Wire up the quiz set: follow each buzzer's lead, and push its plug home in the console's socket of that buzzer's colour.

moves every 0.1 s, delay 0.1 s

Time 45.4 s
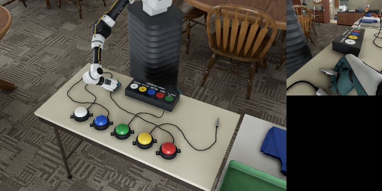C543 R453828628516581556596499474002t518533606i518557608m506544567r490540560l479540554e436747670

R503486499500500500500
R508477495498499502500t501509496i502490495m500500497l500501498
R515472491496497505500t500505498i501493497m500501498r500501498
R522471487494495508500t500504498i501494497l500501499
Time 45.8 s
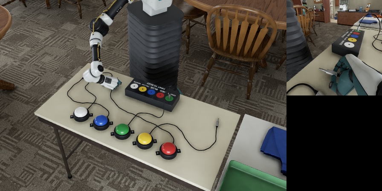C543 R455823626514582555597501475002t518533607i518557608m506544564r490541557l479541552e432744671

R528472484491493510500r499501499
R532473481488493511500r499502499
R534475480486493510500
R534476479484493509500
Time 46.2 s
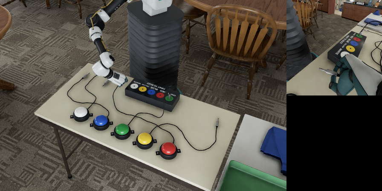C543 R465813619498590544598511483003t517533607i518558609m506545563r490542556l479541551e427737671

R533479480483493508500
R533481481482494507500
R532483483482495506500
R531485483481495505500
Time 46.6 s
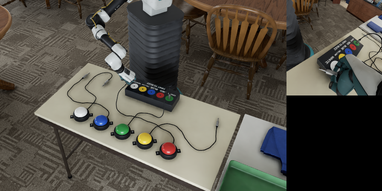C543 R477806610485596522598518488003t517533607i518558609m506545563r490543556l479541551e427737670

R531486483481495504500
R530487484480496503500
R529488485480496502500
R528489486480497502500
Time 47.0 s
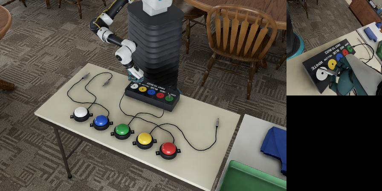C543 R488801602479598496597521488003t517533607i518558609m506545563r490543556l479541551e432744671

R528490486480497501500
R528491486479498501500
R527493487479498500500
R526494488480498500500t501505497
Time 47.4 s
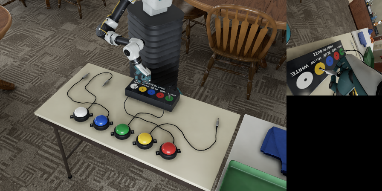C543 R499797596478593469597519487003t517533607i518558609m506545563r490543556l479541551e441756676

R525494488480499499500
R525495489479499499500
R525496490479499498500
R525497491479500498500t500506497i502492496
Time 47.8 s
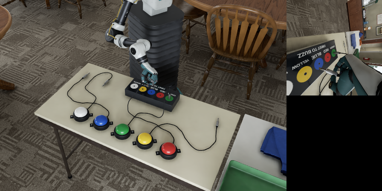C543 R508795590480581445598513484003t518533607i518558609m506545563r490543556l479541551e453768683

R524499491480500498500t500505497i502493496
R523501493480501498500i501493496
R523502495480501498500t500504498
R521503498481501498500t500505497
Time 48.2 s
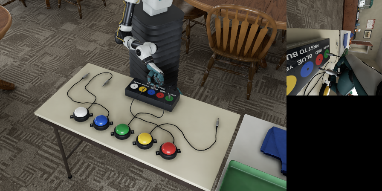C543 R517794586482564426598506481003t518533607i518558609m506545563r490543556l479541551e467776692

R518503500484501499500t500506497i502492496
R513505502489501499500t500504498i501494497
R510507504493500499500
R507506505
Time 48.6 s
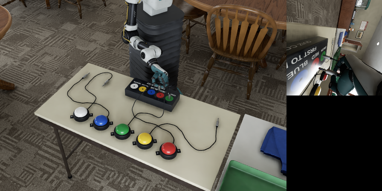C543 R524796585481549415598500479003t518533607i518558609m506545563r490543556l479541551e478779701

hold
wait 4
R501499500
R501499499
hold
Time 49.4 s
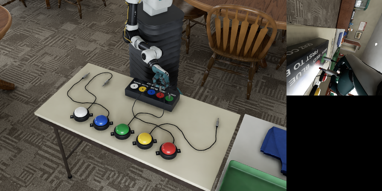C543 R525797586482548414598499479003t518533607i518558609m506545563r490543556l479541551e480780703

hold
hold
R501502501501500501500
R501504501503500502500
R501505501
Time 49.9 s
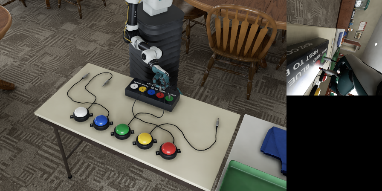C543 R525798585482548414598499479003t518533607i518558609m506545563r490543556l479541551e480780703

R501504501501500501500
R501504501
R501503501
R501503500
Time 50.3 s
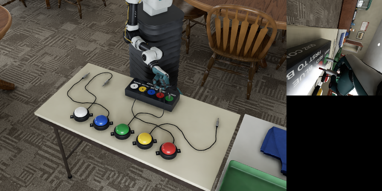C543 R525800586481550415598502479003t518533607i518558609m506545563r490543556l479541551e481780703

hold
R500501501
hold
hold
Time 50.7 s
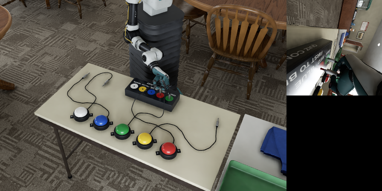C543 R525801585481550415598501479003t518533607i518558609m506545563r490543556l479541551e481780703

hold
R501501501t499505498i501493496
R500503501
R500505501i502492495
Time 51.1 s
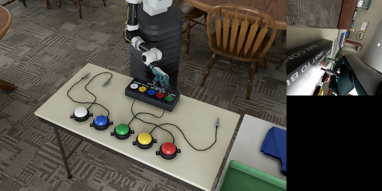C543 R525802586481550415598501479003t518533607i518558609m506545563r490543556l479541551e481780703

R500505501i502492496
R501505501t500506497
R501505501t500507496i501491495
R500504500t501508496i501490495
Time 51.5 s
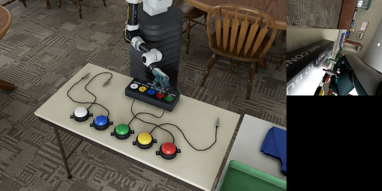C543 R525804586481550415598501479003t517533607i519557608m506545563r490543556l479541551e481780703

R500503500t501507497i501492496
Rt500502499i501497499
Rt500499500i501501500
Rt500496500i500503500
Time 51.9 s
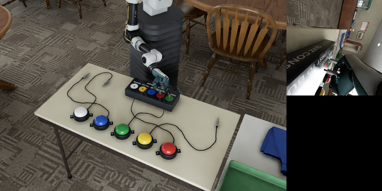C543 R525805586481550415598501479004t517533607i518558609m506545563r490543556l479541551e481780703

Rt500494502i500505500
Rt500495500i499507499m500499505r500498504l500500503
Rt500500499i499505499m500498507r500499504l500499503
Ri499502500m500498507r500498507l501498506
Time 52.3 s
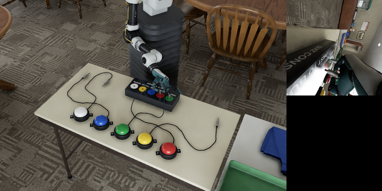C543 R525805586481550415598502479012t517527607i518565608m506544566r490542558l478541553e481780703

R501497501t501502499i500499500m500500506l501498504
R501491500i500499500m500501504r500500503l500500503
R500485499t500501500m500501503r500500503l500500503
R500480498t500503499i500497499m500500501r500500502l500500502
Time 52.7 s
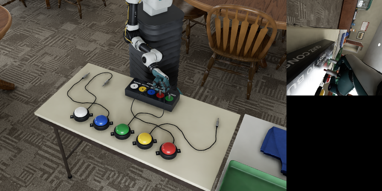C543 R525803586481550415598501479010t518529606i518565608m506543573r490541564l478540558e481780703

R500481499t500502500i500498500m500500501r500500502
R500486500t501504498i501496498m500500499r500500499
Rt500499500i500500501m500500501r500500501
Rt500503499i500496498m500500499r500500499l501500499
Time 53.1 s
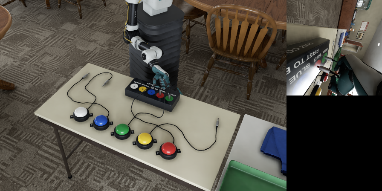C543 R525798585481550415598502479005t518532605i518562607m506543573r490541565l478539559e480780702

Rt500502501i500496501m500500501r500500501l501500500
Rt500503501
Rt500503501i501496501l500500501
Ri501495500
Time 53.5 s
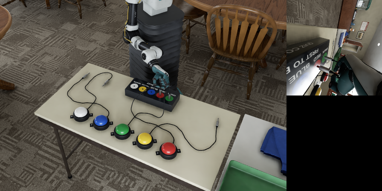C543 R525798585481550415598502479001t518534606i518558608m506543574r490540566l479539559e480780702

Rt500502500i501495500
Rt500502500i500495500
Rt500503500i500495499
Ri500497499
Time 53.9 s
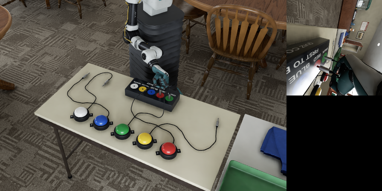C543 R525798585481550415598502479000t518536607i519553609m506543574r490540566l479539560e480780702

Rt500505499i500500499
hold
Rt500505499
Rt501503498i501495498m500500499r500500499l500500499
Rt501505496i501492496m500500497r500500497l500500497
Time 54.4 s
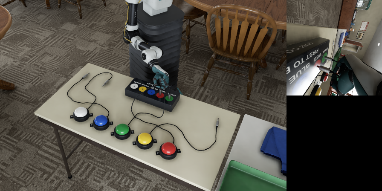C543 R525798585481550415598502479000t517539607i519555609m506543574r490540566l479539560e480780702

Rl501500497
R501500500m500500497r500500497
R501503500i501494497m500500497r500500497l501501498
R501507501m500500497l501500498
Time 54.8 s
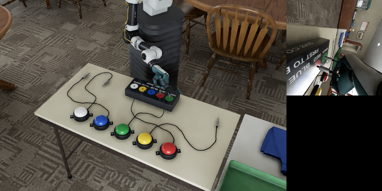C543 R525798585481550415598502479000t517538606i519553608m507543571r490540563l479539557e480780702

R500511501t501507497m500500497r500500497l500500498
R500515501t501508496i501493496m500500497l500500498
R500517501t502509495i502491495m500500497r500501497l500500498
R500517501t502510494i502490494m500500497l500501498
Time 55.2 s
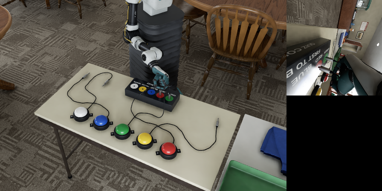C543 R525800585481549415598501479000t517539606i519553608m507544567r490540560l479540554e480780702

R500517501t502511494i502489494m500500497r500501498l500501498
R499520502t502512494i502488493m500501498r500501498
R499519502i502488493l500501499
Rm500501499r499501499l500501499
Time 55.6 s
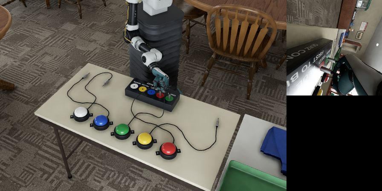C543 R525802585482548414598500479000t514539604i520553608m507544564r490541557l478541552e481780702

Rr499501499
hold
hold
R499506501501500501500t506509497i502490494m500500501r500500501l500500501
R500499501500500501500t506501500i501499497m500498503r500500503
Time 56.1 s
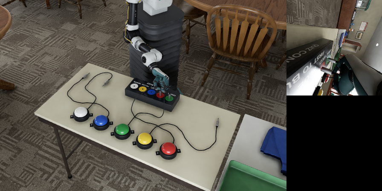C543 R525803585482548414598500479000t512539604i519553608m507545563r490542556l478542551e481780702

R500497501t505492502i499509500m500500507r500498508l501499504
R501495502t504488504i498512500m499499510r500499506l501498505
R501489506500501499500t503488504i498512501r500499503
R501482511501502498500t501494500i499506500m500500502r500500502
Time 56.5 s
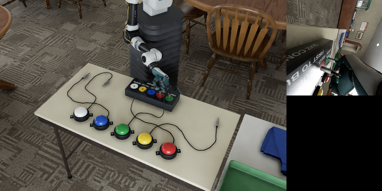C543 R525802585482549415598501479008t517530607i518563608m506543572r490541563l478540556e481780703

R500482513506505496500t500499499m500500501r500500502l500500502
R499485511511508493500t499497499i499503500
R498488508513511491500r500500502l500500502
R498490507513513491500
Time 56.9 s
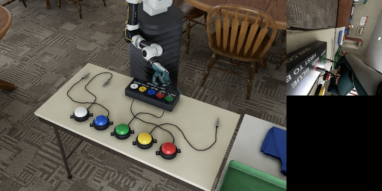C543 R524796590479558421596496472015t517526607i517568608m506543574r490541565l478540558e481780705

R498492507513513491500i500501500r500499501
R498493507512513491500
R497494507512514491500l501499501
R497494507512515491500
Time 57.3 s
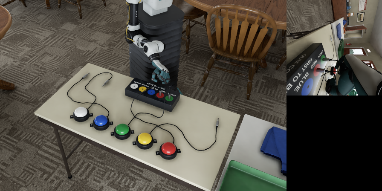C543 R523794593475573436588491454018t517524607i517570608m506543574r490540566l478540559e484780703

R497494507511515491500
R496496507510515491500
R496496506509515492500
R496496505509516492500
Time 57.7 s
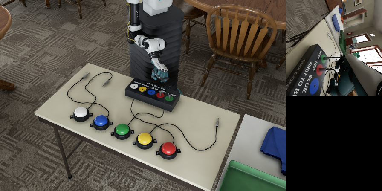C543 R521793596474584453576488436018t517524607i517570608m506543574r490540566l479539560e486780701

R496497505509517492500
R496498506509517492500
R496498505508517492500
R496497505507517492500
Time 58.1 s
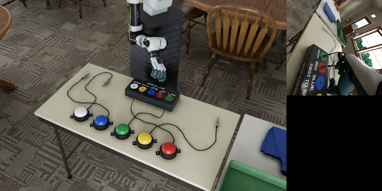C543 R519793599475592470558489419018t517524607i517570608m506543574r490540566l479539560e489780699

R495498505506517493500
R495499505506518493500
R495499504506518493500
R495499504505519493500
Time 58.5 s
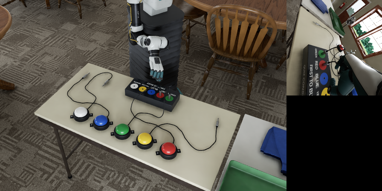C543 R517793601479596484536492407018t517524607i517570608m506543574r490540566l479539560e490780698

R495499503504518494500
R495500504504519494500
R495500503504519494500
R495500503503519494500
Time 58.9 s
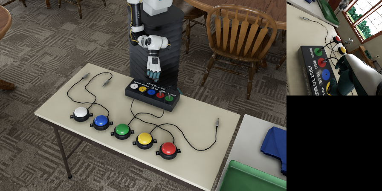C543 R516793602486599494511495401018t517524607i517570608m506543574r490540566l479539560e492779696

R494500502502519494500
R494500502501519495500
R494500502501519495500
R494500503501520495500
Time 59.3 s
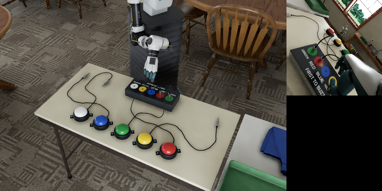C543 R513794603493600499485498401018t517524607i517570608m506543574r490540566l479539560e493779695

R493500502500520495500
R493500502499520496500
R493501501499519496500
R494501502499520496500
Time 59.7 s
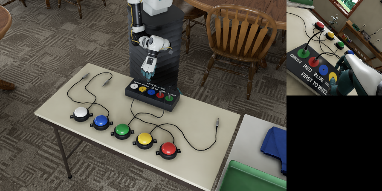C543 R511794604499600500459500409018t517524607i517570608m506543574r490540566l479539560e493779694

R493501501498520496500
R493501502498520496500
R492501501497520497500
R492501502496520497500
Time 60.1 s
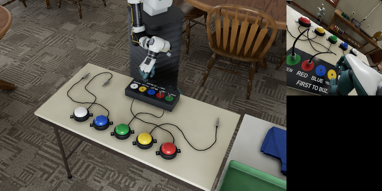C543 R508795604505600497437501423018t517524607i517570608m506543574r490540566l479539560e494779693

R492501502496519498500
R492502502496519498500
R492501501495519498500
R492502502495520498500
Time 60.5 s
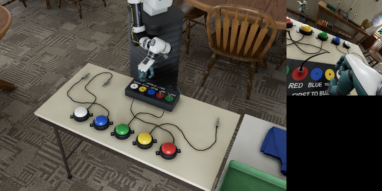C543 R505796604507599490419500442018t517524607i517570608m506543574r490540566l479539560e495779693

R492502502494520498500
R492502502494519498500
R491502502493519499500
R491502502493519499500
